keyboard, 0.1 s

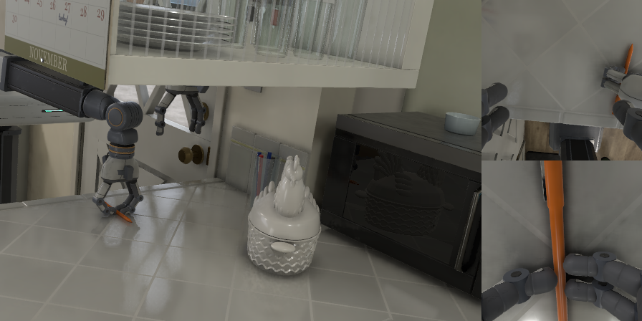R -233 528 1324, 1 100 -1, 75 0 66, 4, tips 0 -12 128, 12 9 130, -12 9 130. L -114 315 1411, 0 100 0, -71 0 -70, 94, tips 0 55 146, 12 -56 147, -12 -56 147. Camera 1436, 3 26 97, 99 -13 0

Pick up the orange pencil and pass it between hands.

R> r3 x4 middle 0 -1 0 L> k1 q1 l1 x21 index 0 2 0 middle 0 2 0
